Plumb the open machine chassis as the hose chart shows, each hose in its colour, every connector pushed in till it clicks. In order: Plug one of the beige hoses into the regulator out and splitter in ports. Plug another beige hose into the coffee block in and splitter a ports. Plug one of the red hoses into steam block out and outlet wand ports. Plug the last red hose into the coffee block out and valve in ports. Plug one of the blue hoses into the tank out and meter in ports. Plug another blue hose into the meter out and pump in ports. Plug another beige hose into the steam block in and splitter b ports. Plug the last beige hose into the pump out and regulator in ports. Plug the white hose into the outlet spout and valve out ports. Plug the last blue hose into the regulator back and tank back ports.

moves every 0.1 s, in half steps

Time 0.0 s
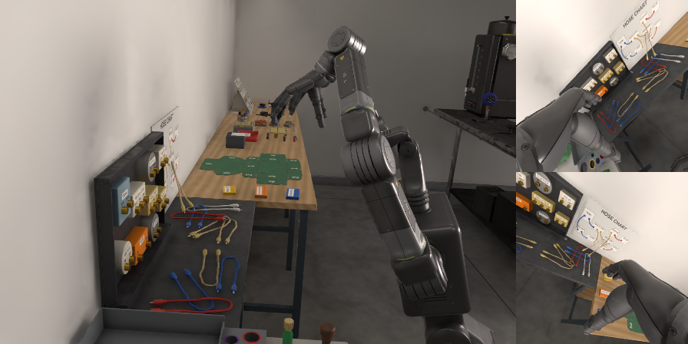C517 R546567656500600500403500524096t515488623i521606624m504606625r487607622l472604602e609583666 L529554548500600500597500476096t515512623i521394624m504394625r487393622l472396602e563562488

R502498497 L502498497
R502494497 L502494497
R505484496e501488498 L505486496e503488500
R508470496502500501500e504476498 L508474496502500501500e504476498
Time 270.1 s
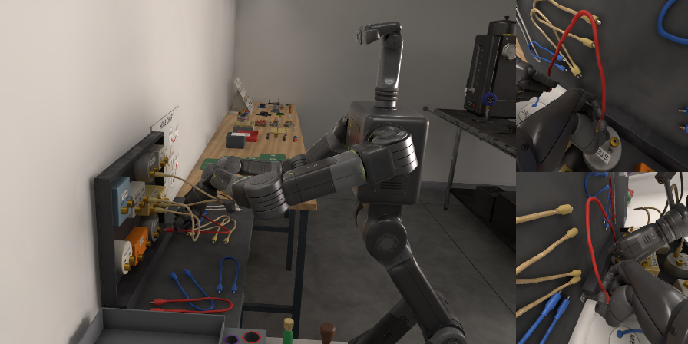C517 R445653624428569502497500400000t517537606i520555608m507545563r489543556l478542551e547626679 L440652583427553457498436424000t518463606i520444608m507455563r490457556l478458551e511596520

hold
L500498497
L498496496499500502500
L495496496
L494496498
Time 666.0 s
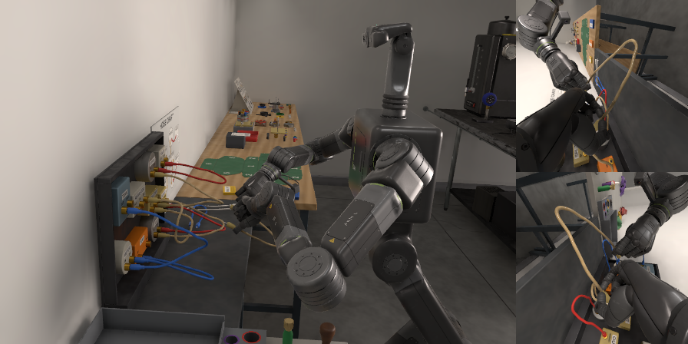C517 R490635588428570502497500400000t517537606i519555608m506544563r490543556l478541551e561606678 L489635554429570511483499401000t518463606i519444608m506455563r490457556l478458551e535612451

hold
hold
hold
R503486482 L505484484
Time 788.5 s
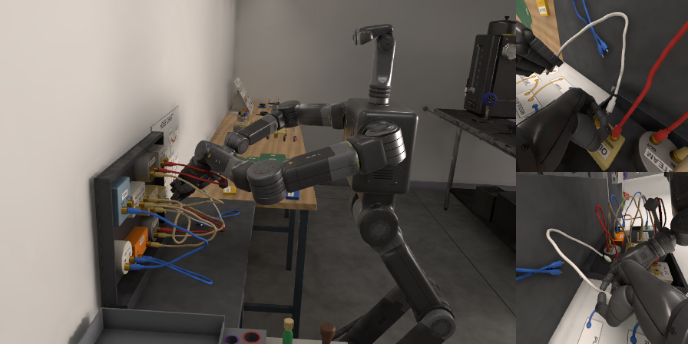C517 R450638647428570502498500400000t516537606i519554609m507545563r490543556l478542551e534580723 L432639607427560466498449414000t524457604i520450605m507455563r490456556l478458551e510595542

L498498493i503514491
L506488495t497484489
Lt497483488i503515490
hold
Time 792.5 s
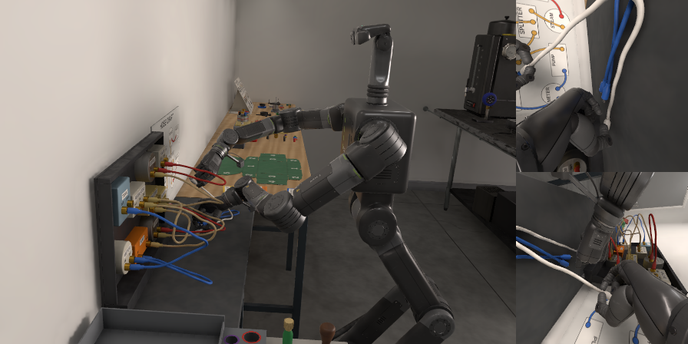C517 R448638653430569485522500402000t516537606i519554609m507545563r490543556l478542551e537586725 L454668624453569446575500434010t518471606i517435608m506457574r490460566l479461560e526623561

L502522497500498500500
L501514498e498498506
L501512498e493494502
Le494496501
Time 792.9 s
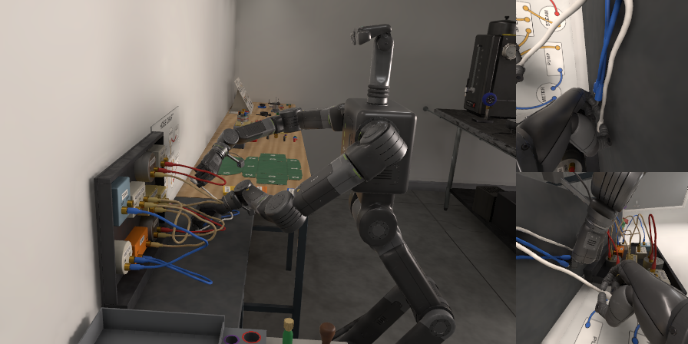C517 R448638653430569485522500402000t516537606i519554609m507545563r490543556l478542551e537586725 L454671624453569445576501435010t517471606i518436607m506457574r490460566l479461560e526623562

Lt501499501
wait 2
Li500500501
Lt501496501i500504501
hold
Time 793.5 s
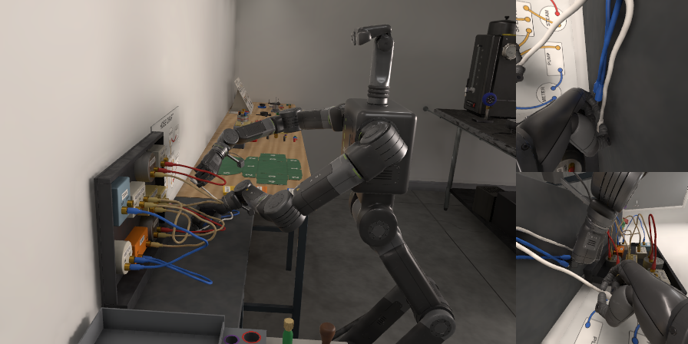C517 R448638653430569485522500402000t516537606i519554609m507545563r490543556l478542551e537587725 L454671624453569446576501435008t516470606i518436607m506457574r490460566l479461560e525623562

Lt501496501i500504501
Lt501497500i501505500
hold
Lt501498500i501505500
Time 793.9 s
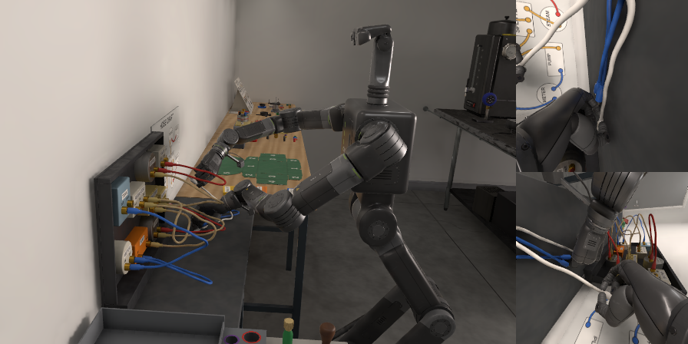C517 R448638653430569485522500402000t516537606i519554609m507545563r490543556l478542551e537587725 L454671624453569446576501435003t517465606i518439608m507457574r490460566l479461560e525623563

Lt501498500
L508512493i501505500
Lt501498500
Li501505500
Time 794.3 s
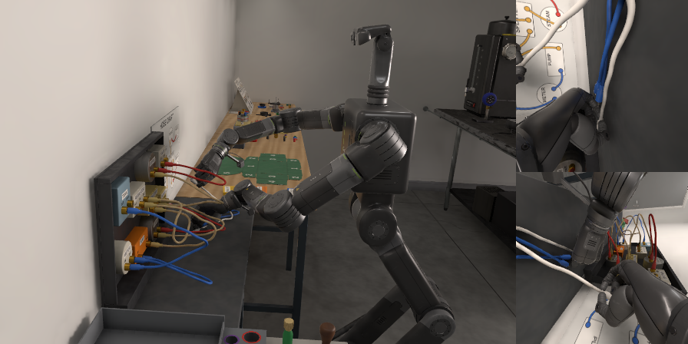C517 R448638653430569485522500402000t516537606i519554609m507545563r490543556l478542551e537587725 L454671624453569446576501435000t517463606i518441607m507457574r490460566l479461560e525623562

Lt501498500
Lt501501500i500501500
Lt501495497i501506497m500500498r500499498l500500498
Lt502490494i502511494m500500497r500500497
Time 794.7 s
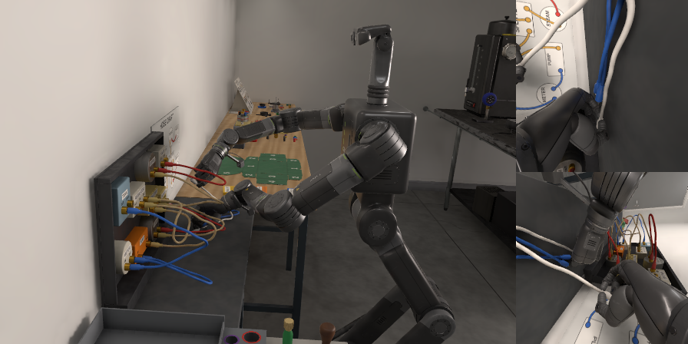C517 R448638653430569485522500402000t516537606i519554609m507545563r490543556l478542551e537587725 L454671624453569446576501435000t517462605i519442606m507457573r490460565l479461559e525623562

Lt503487492i503514493m500500497r500500497l501500497
L506510495m500500497r500500497
L505492494m500500497r500500497l501499498
L503466492498502499500t502487493m500500497r500500497l500500498
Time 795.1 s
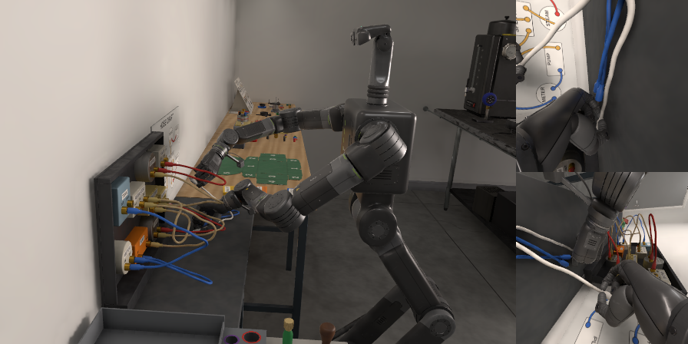C517 R448638653430569485522500402000t516537606i519554609m507545563r490543556l478542551e537587725 L454670624453570445576500435000t518462606i519443607m507457569r490460561l479460556e525623562

L499444494495510496500m500500497r500500497l500500498
L499438494492520491500t501490495i502510495m500500497r500500497l500500498
L500446493488528489500t501494497i501507497m500500497l500499498
L500454490487530488500m500500497r500499498l500499498
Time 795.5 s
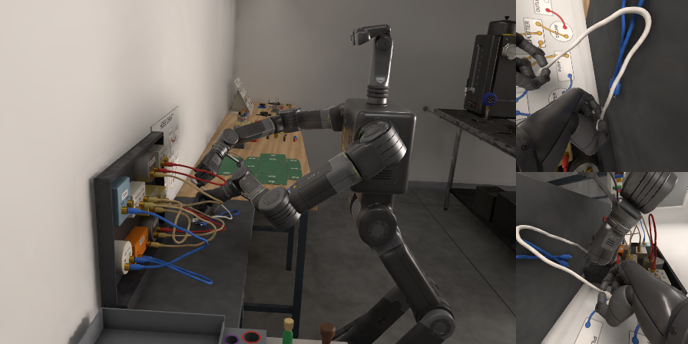C517 R448638653430569485522500402000t516537606i519554609m507545563r490543556l478542551e537586725 L454659623449569448565491424000t517463606i519444607m507457565r491460558l479460553e521619556

L500460490487530488500l500499498
L499462492486530489500t501493497m500499498r499499498
L500464490484530491500e477462473
L500466490484530491500
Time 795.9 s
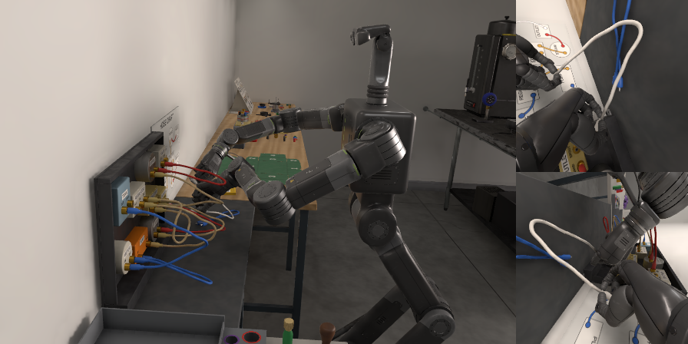C517 R448638653430569485522500402000t516537606i519554609m507545563r490543556l478542551e537586725 L453651621443567452546478414000t517463606i519444608m507456563r490459556l478459551e517612550

L500466487484530491500m500499499r500498499l500499499
L500466487484530491500
L498466483483530492500
L498468483484532495500
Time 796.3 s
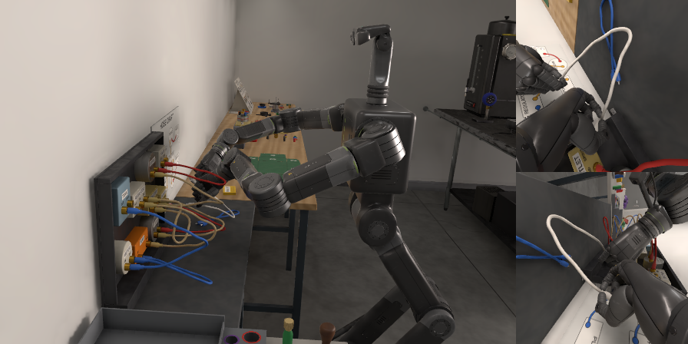C517 R448638653430569485522500402000t516537606i519554609m507545563r490543556l478542551e537586725 L452645619437565457525465410000t517463606i519444608m507455562r490457556l478458550e514605546

R503498492500504500500 L497468478482532497500
R506498485500508500500 L495468474482530497500
R508496479500514500500 L489474467482530497500
R508496479500520500500 L483482463484528498500
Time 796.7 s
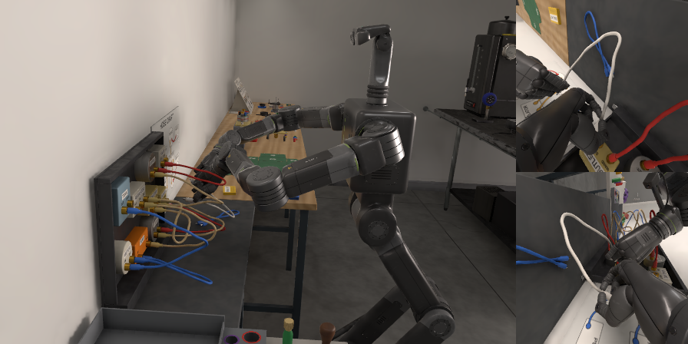C517 R448638651429570490514500401000t516537606i519554609m507545563r490543556l478542551e537584725 L450639614430561464505454412000t517463606i519444608m507455562r490457556l478458550e512599540

R508496479500520500500 L474494461488522499500
R509496477500516500500t502510495i502490494e485454494 L469504465493512500500
R508498483t502512494i502488493e488466493 L475506477
Rt503513493i503487492 L488504489
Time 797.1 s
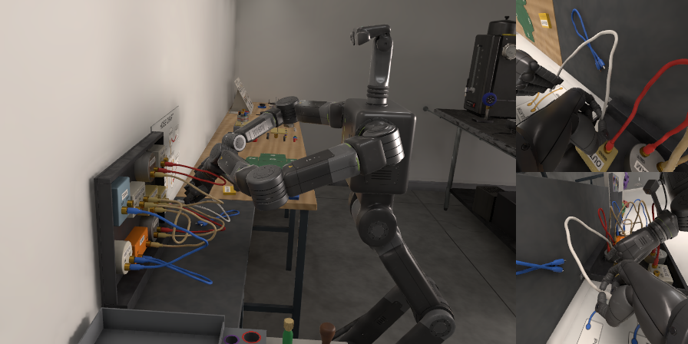C517 R449638648428569496505500400000t516537606i519554609m507545563r490543556l478542551e534576724 L444640608427560467498450414000t517463606i519444608m507455562r490457556l478458550e511596536

R504498498t502510494i501489493
Rt502508496i501492495 L503498500
hold
hold
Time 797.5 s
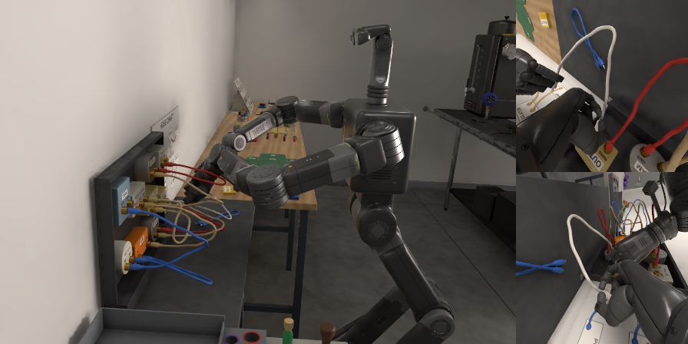C517 R450638648428570496505500400000t517537607i521554609m507545563r490543556l478542551e534576724 L444640608427560467498450414000t517463606i519444608m507455562r490457556l478458550e511596536

hold
hold
hold
L488498499
L477500501
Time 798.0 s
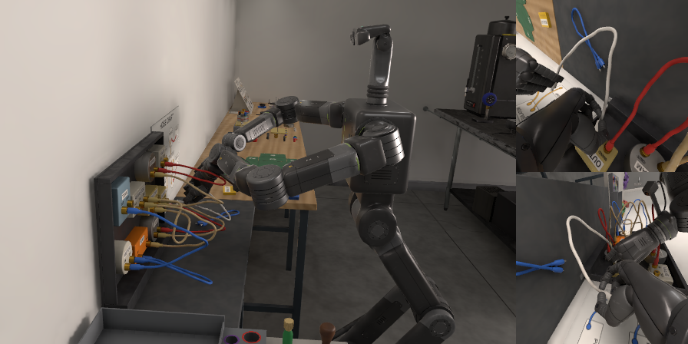C517 R450638648428570496505500400000t517537607i521554609m507545563r490543556l478542551e534576724 L443640608427560467498450414000t517463606i519444608m507455562r490457556l478458550e511596536

L477500501
L487498500
L493496500
L494496498
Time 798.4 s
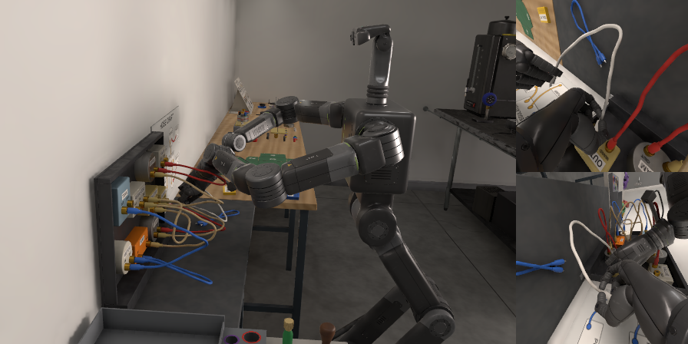C517 R449638648428570496505500400000t517537607i521554609m507545563r490543556l478542551e534576724 L439641609427560467498450414000t517463606i519444608m507455562r490457556l478458550e511596538

L494494498
L494494498t501492496i502507496
L494492498t501491495i502509495
L495492496t501489494i502510494
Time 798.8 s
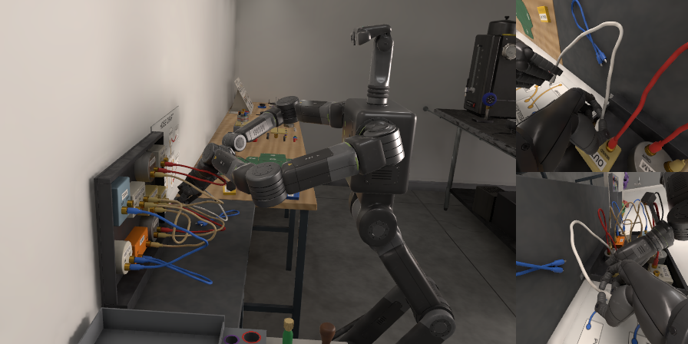C517 R450638648428570496505500400000t517537607i521554609m507545563r490543556l478542551e534576724 L439640609427560467498450414000t519462606i520444607m507455562r490457556l478458550e510595539

L495492496t501488494i502512494
Lt501487493i502513493
Lt501485492i503514492
hold
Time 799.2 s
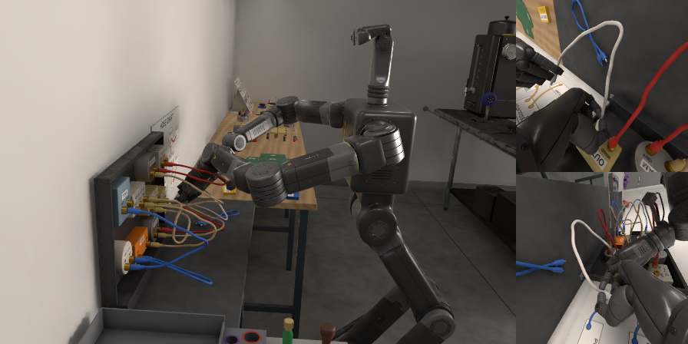C517 R450638648428570496505500400000t517537607i521554609m507545563r490543556l478542551e534576724 L439640609428560467498450414000t519462606i519444607m507455562r490457556l478458550e510595539

hold
hold
L495492496t502481488i504518488
L494490495t502480487i504519487
L489488494500500503500
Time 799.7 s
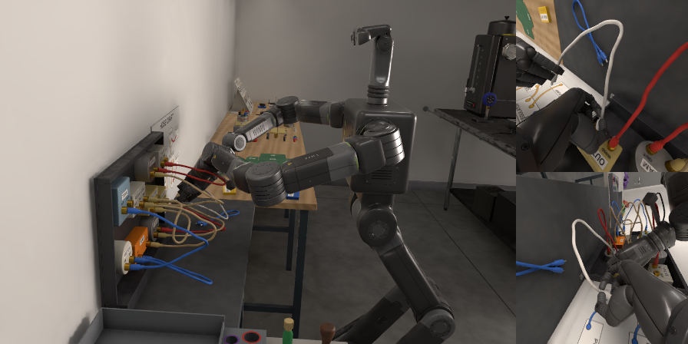C517 R450638648428570496505500400000t517537607i521554609m507545563r490543556l478542551e534576724 L439640609428561467497450414000t519462606i519444607m507455562r490457556l478458550e510595539

L485490494
L479490492
L477492491
L478490489
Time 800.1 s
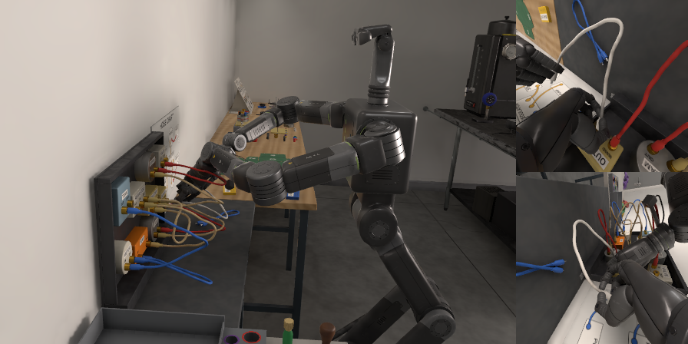C517 R450638648428570496505500400000t517537607i521554609m507545563r490543556l478542551e534576724 L438639609427560467497450414000t520461605i519444607m507455562r490457556l478458550e510595540

hold
hold
hold
L474488485t501480487
L466486482502496504500i504520487
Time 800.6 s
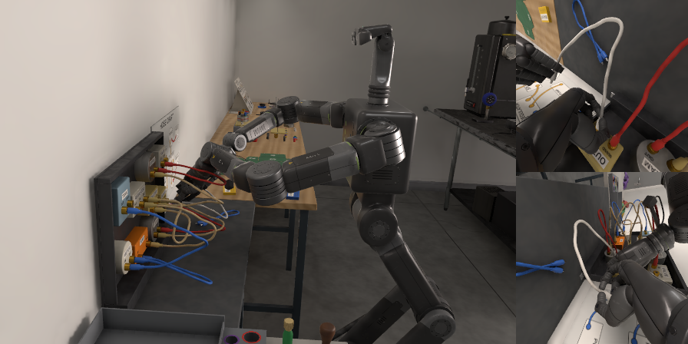C517 R450638648428570496505500400000t517537607i521554609m507545563r490543556l478542551e534576724 L437639609427560467497450414000t519461605i519443606m507455562r490457556l478458550e510595540

L460484480
L460486483
L462482487
L470482493t501482491i503519491
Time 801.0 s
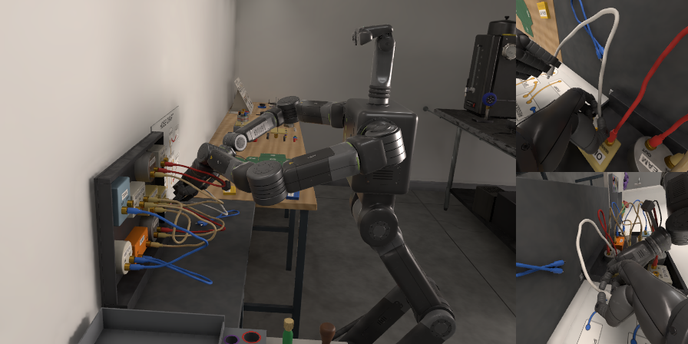C517 R450638648428569496505500400000t517537607i521554609m507545563r490543556l478542551e534576724 L435640607428561467498450413000t519459601i520444604m507455562r490457556l478458550e510595540

L483484500
L494488505
L494490505
Lt502482490
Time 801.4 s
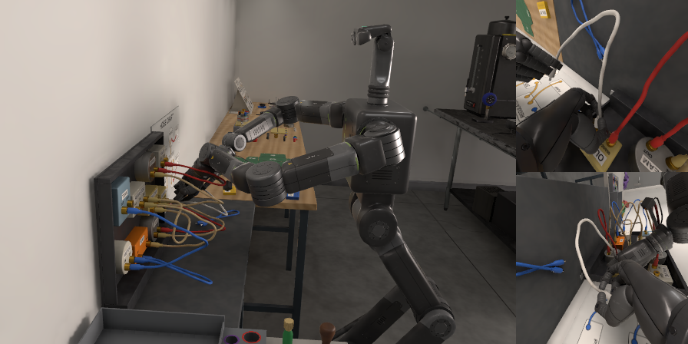C517 R450638648428570496505500400000t517537607i521554609m507545563r490543556l478542551e534576724 L436639608427560467499450413000t519460603i520445605m507455562r490457556l478458550e510595540

Li503519489
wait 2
Lt502484491i503516491m500500501r500500501l500501501
Lt500495498i501506497m500501505r500501504l501502504
Lt499508502i499494501m500503508r500502508l501502507
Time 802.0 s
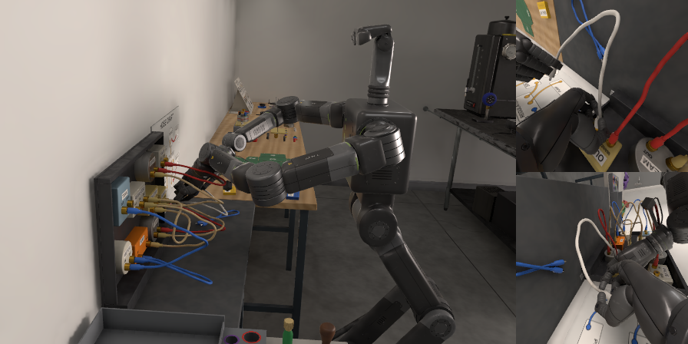C517 R450638648428570497505500400000t517537607i521554609m507545563r490543556l478542551e534576724 L436639608427560467499450413000t519461603i520444605m507456566r490458558l478460553e510595540

L490490500t498512504i498489503m500501507r500501505l500501504
Lt498513505i497487503m500500506
Lt499507502i497490502m499499505r500500502l500500502
Lt500502500i499497501
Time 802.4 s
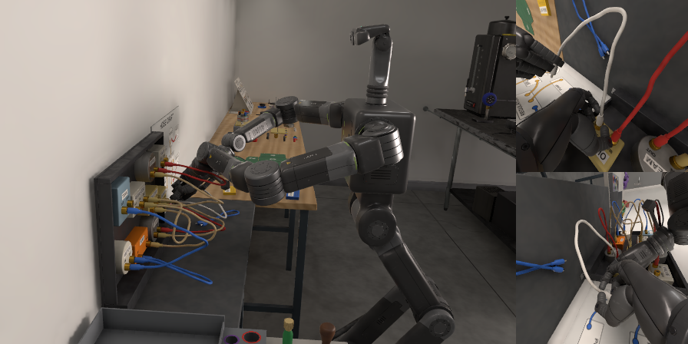C517 R449638648428570496505500400000t517537607i521554609m507545563r490543556l478542551e534576724 L434639609427560467499450413015t517474607i517431608m506456574r490459563l478460557e510595540

Li500501500m500500501r500500502
R504502495 L510488503t500499499i500503499r500500502l501500501
R504512491 L522476514
R504522485 L545464521506500499500i500501500r500501501e498488493
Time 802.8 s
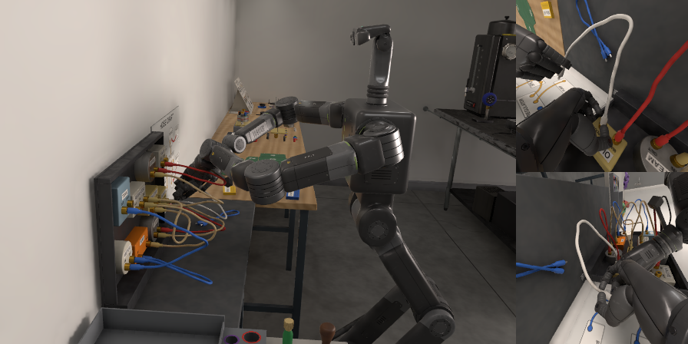C517 R450640647428570496505500400000t517537607i521554609m507545563r490543556l478542551e533576723 L437636610427560467499451413013t517473606i517433608m506457574r490459566l479460559e510594540

R505528479500498500500 L572464521511500498500l500501501e503494475
R506534472500494500500 L594472515517500500500
R505538464500490500500 L605482506523500499500
R502536457499486502500 L610490497526500499500
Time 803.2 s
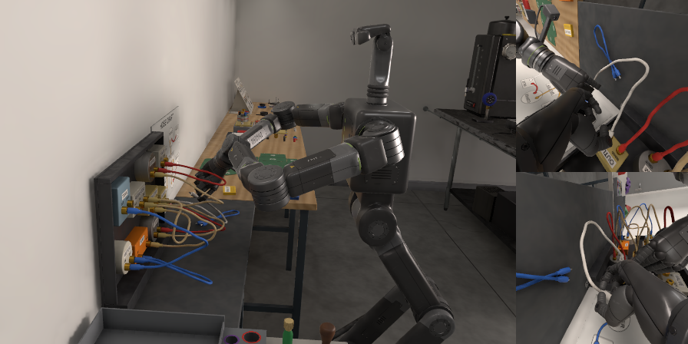C517 R450647641429570493510500401000t517537607i521554609m507545563r490543556l478542551e531581720 L456631614427564476499463407013t517472606i517433608m506457574r490460566l479461560e512595532

R501534451499482502500 L612494491527500497500
R499530447502480501500 L610496487528500499500
R498528446502480501500 L609496481528500499500
R497532450500482500500 L603496465528500499500
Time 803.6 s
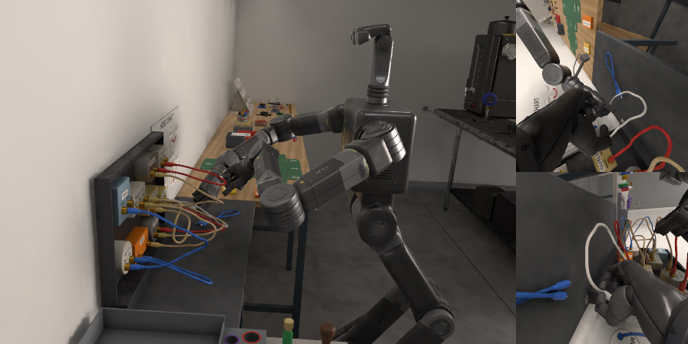C517 R449654630430570483524500403000t517537607i521554609m507545563r490543556l478542551e528593713 L479630611427568489498482402013t517472606i517433608m506457574r490460566l479461560e521603519

R497538458500484500500 L593498445526500499500
R496540465502488501500 L573498425523500499500
R497536473500492503500 L549498410520500500500
R498532483499496502500e496526475 L531498411514500498500
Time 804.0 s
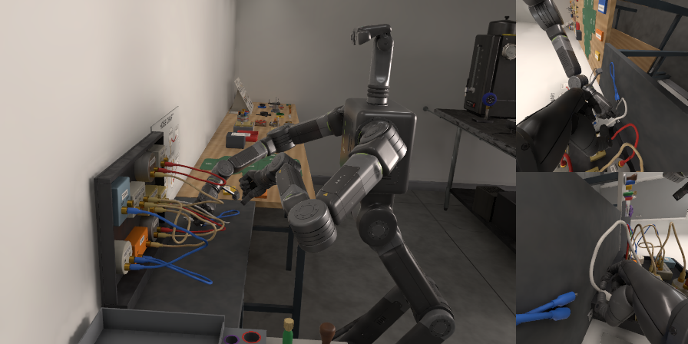C517 R449662624431569478531500405000t517537607i521554609m507545563r490543556l478542551e527602705 L491630598427569499498497400013t517472606i517433608m506457574r490460566l479461560e537605499

R498528489500498500500 L519500424507500498500
R498524493 L507498450503500500500
R500524500 L502498477
R502524501
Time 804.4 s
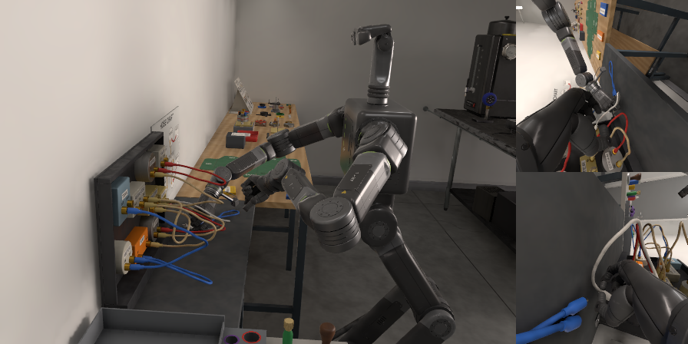C517 R448668622432570477532500405000t517537607i521554609m507545563r490543556l478542551e527606701 L494630586428569502498501400013t517472606i517433608m506457574r490460566l479461560e548599487

R502520501
R502514501
hold
Rt502510495i500490494
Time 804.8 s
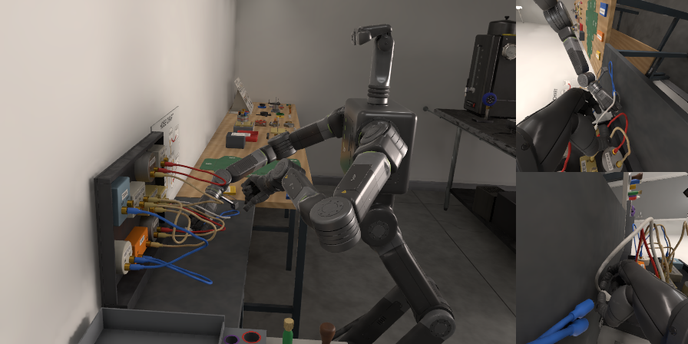C517 R448670622432569477531500405000t517537607i521554609m507545563r490543556l478542551e528608700 L494630587428569502498501400013t517472606i517433608m506457574r490460566l479461560e548599488

Rt502511494i500488493
Rt502513493i500487492
Rt502514492i500486491
Rt503516491i502484489
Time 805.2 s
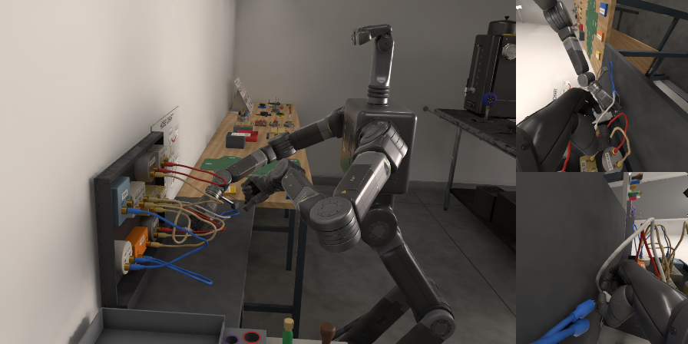C517 R448671622432569477531500405000t516537607i519554609m507545563r490543556l478542551e528609700 L494630587428569502498500400013t517472606i517433608m506457574r490460566l479461560e548599488

Rt503517490i503484488 L500500503
Rt504517490 L499500504
hold
hold
hold
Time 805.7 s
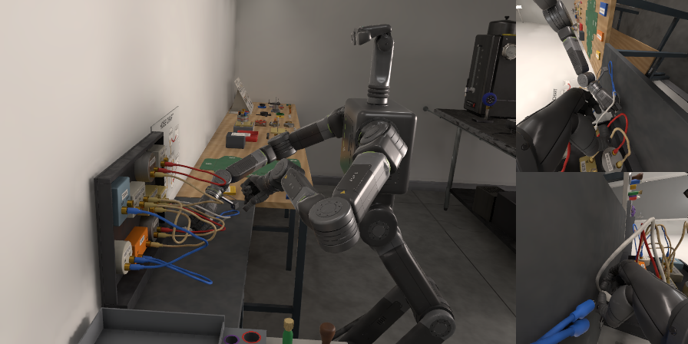C517 R448671622432569477531500405000t516537606i519554609m507545563r490543556l478542551e528609700 L493631587428569502498500400013t517472606i517433608m506457574r490460566l479461560e548600488

Rt503515491i503486490m500500501
Rt502506496i501495494m500499505r500498503l500500502
Rt502497500i499506498m499501507r500498507l501498507
Rt502492502i499510499m499499509r500499505l500499505
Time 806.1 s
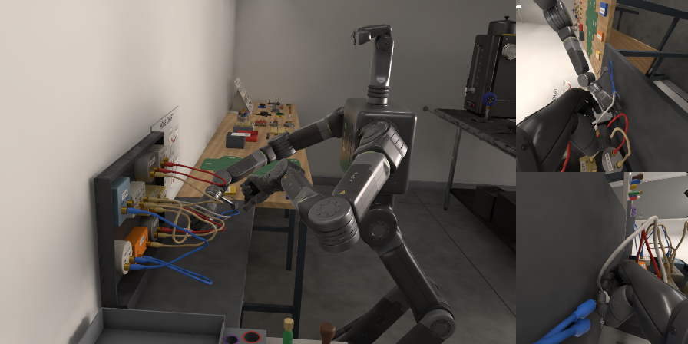C517 R448671622432570477532500405000t517536606i518558607m506545569r490541561l479540556e528609700 L493631587428569502498501400013t517472606i517433608m506457574r490460566l479461560e548600488

Rt501491502i499510500r500500503l500499503
Rt500491502m500499504r500500502l500500502
Rt501494500i500501500
Rt501496500r500500502
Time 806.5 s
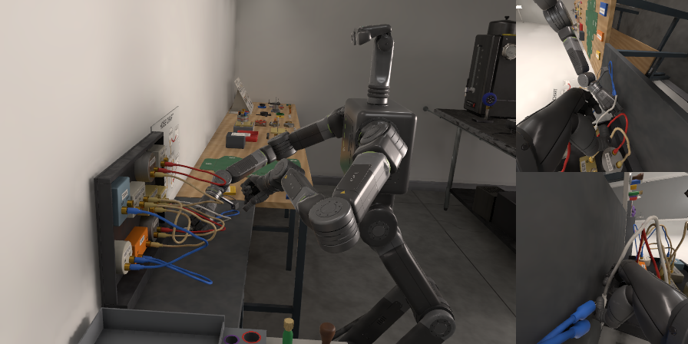C517 R448671622432569477532500405012t517527606i518565607m506543574r490541564l478540558e528609700 L493630587428569502498501400013t517472606i517433608m506457574r490460566l479461560e548600488

R500500503r500500502l500500501
R502502501t501499500l501499501
R500502500t501506498i501494498m500500498r500499500l501499499
Rt501512496i502489495m500500497r500500497l500500497
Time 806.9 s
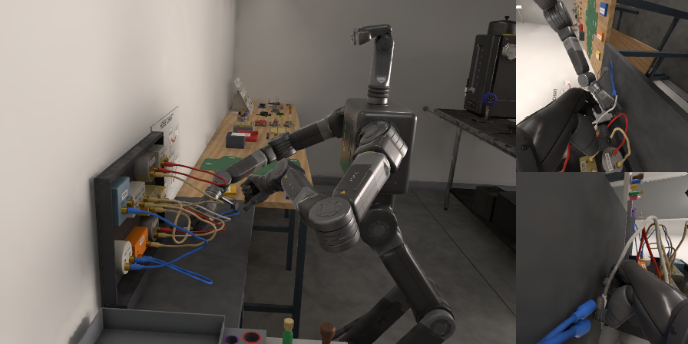C517 R448671622432569477531500405008t517530605i518562606m506543573r490540565l479539558e528609700 L494630587428569502498501400013t517472606i517433608m506457574r490460566l479461560e548600488

Rt501514495i502488494m500500497l501500497
R503500500t501509498i501494498m500500497r500500497l501500497
Rt501502501i500500502m500500497r500500497l501501498
Rt500496503i499504504m500500497l500500498
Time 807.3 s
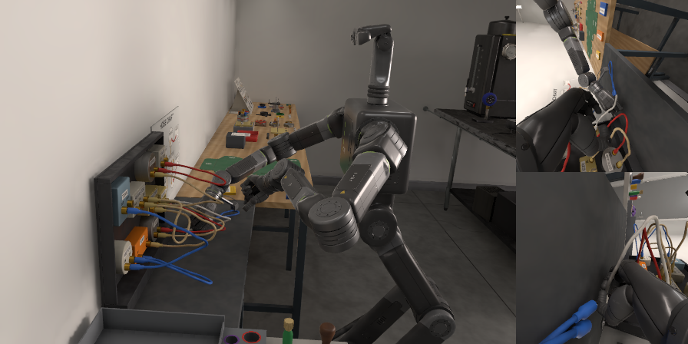C517 R448671622432569477531500405000t518539603i520555604m506543569r490540561l479540555e528609700 L493630587428569502498501400013t517472606i517433608m506457574r490460566l479461560e548600488

Rt499494503i498505504m500500497r500500497l500500498
Rt500496503i499503503m500501499r499501500l500501500
Rt500498502m500500502r500501502l500500502
Rm500500504r500500504l500500503
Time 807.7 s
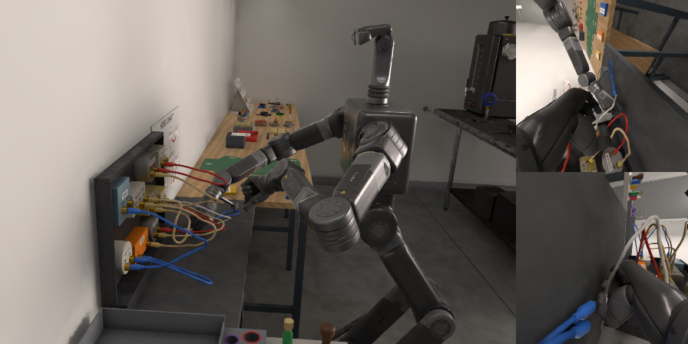C517 R448671622432569477532500405000t517536605i519558607m506543568r490541561l479540555e528609700 L494630587428569502498501400013t517472606i517433608m506457574r490460566l479461560e548600488

Rm500500504l500499503
Rt500494501i499506501
R500498500i499507501m500500502r500500502l500500502
R500494500t500495501m500500502
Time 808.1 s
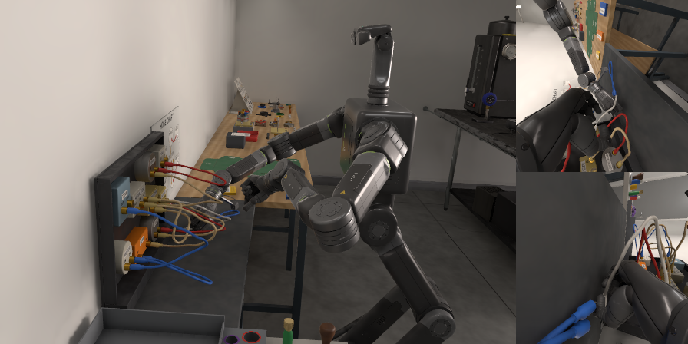C517 R448671622432570477532500405007t517531606i518563607m506543572r490540564l479539558e528609700 L493631587428569502498501400013t517472606i517433608m506457574r490460566l479461560e548600488

Rt500497501i499504501m500500502r500500502l500500502
Rm500500502r500500502
R499494502502508494500
R496492502502516487500
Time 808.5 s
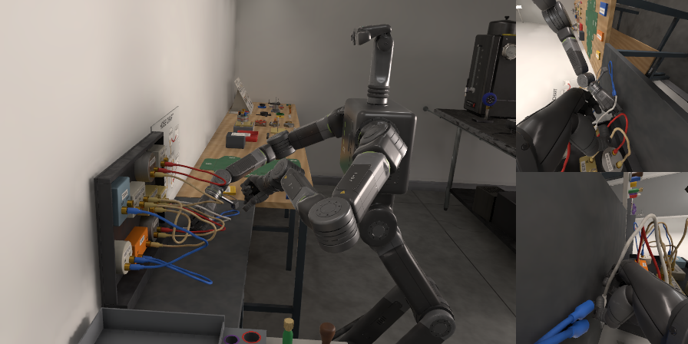C517 R448670622433572480528500404011t517529607i517566608m506543574r490540566l478539559e527608700 L493631587428569502498500400013t517472606i517433608m506457574r490460566l479461560e548600488

R494490501503522482500
R496492502504522481500
R494490501504522481500e470446487
R496492502501522481500
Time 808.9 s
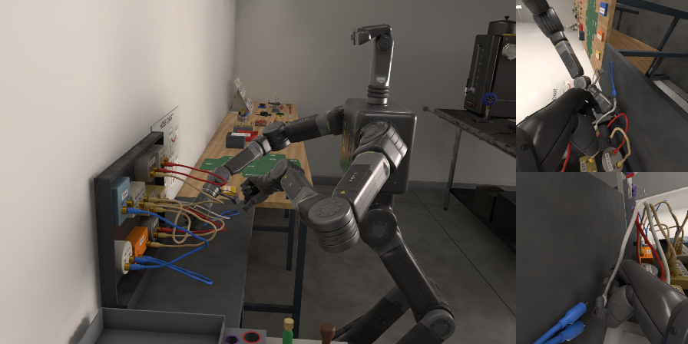C517 R446670622441581492513500401011t517529607i517566608m506543574r490540566l478539560e521599698 L493631587428569502498500400013t517472606i517433608m506457574r490460566l479461560e548600488

R498494503501516488500
hold
hold
hold
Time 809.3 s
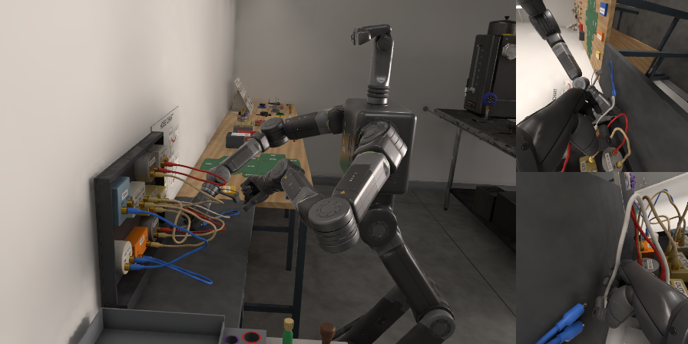C517 R446669623444583495508500400011t517529607i517566608m506543574r490540566l478539560e519594697 L493630587428569502498501400013t517472606i517433608m506457574r490460566l479461560e548600488

hold
hold
R502498504
hold
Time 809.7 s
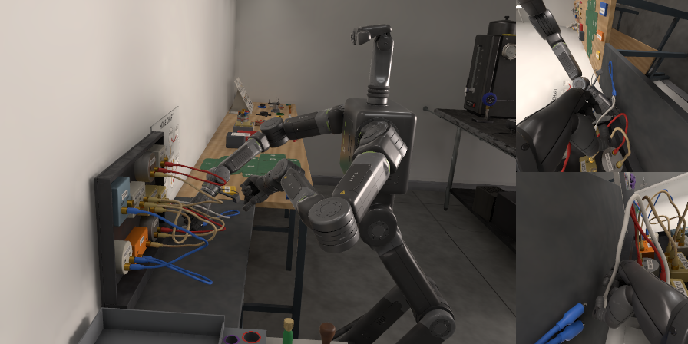C517 R446669623444583495508500400011t517529607i517566608m506543574r490540566l478539560e519594697 L493631587428569502498501400013t517472606i517433608m506457574r490460566l479461560e548600488

hold
hold
R496496502501508496500
R492496504500516490500
